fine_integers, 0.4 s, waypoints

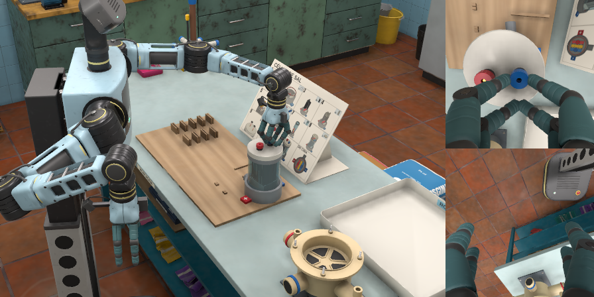R 132 -491 318, 0 0 -100, 0 100 0, 112, tips 19 -66 131, 19 66 131, -19 66 131, -19 -66 131. L 584 68 228, -1 0 -100, 88 47 -1, 17, tips 19 16 131, 19 -18 131, -19 -6 127, -19 5 127. Base. Camera 248 -1570 1248, 8 84 -53, 100 -10 0
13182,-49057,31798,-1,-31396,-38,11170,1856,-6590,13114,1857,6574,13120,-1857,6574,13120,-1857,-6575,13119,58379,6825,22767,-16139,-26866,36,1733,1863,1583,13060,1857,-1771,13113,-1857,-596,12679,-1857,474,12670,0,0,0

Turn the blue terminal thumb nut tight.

13180,-49079,31789,0,-31412,-18,11170,1856,-6583,13117,1857,6567,13123,-1857,6567,13123,-1857,-6567,13123,57717,6608,22809,-21043,-23194,3,262,1861,-335,12210,1857,1243,11531,-1857,1010,11756,-1857,-1023,11776,-14,16,2
